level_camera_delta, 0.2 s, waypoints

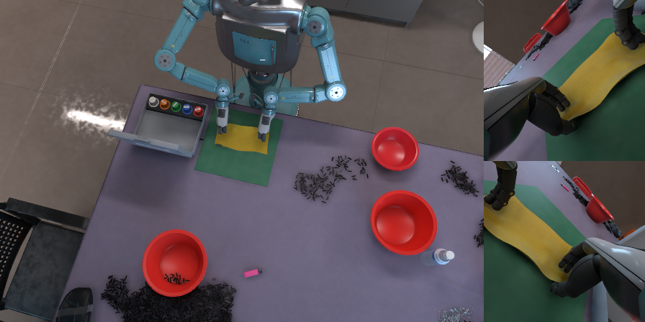R -169 1779 757, 0 100 -1, -19 -1 -98, 33, tips 14 20 125, 21 68 125, 4 68 125. L 16 1779 719, 0 100 -1, 20 2 98, 31, tips 15 -23 125, 21 -68 126, 4 -68 125. Base. Camera 1800, -5 95 31, 100 5 0

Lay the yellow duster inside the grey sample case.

R498503499500500500479t501514499i500490500m500490500 L500503499500500500481t501488500i500509500m500511500 B500500500
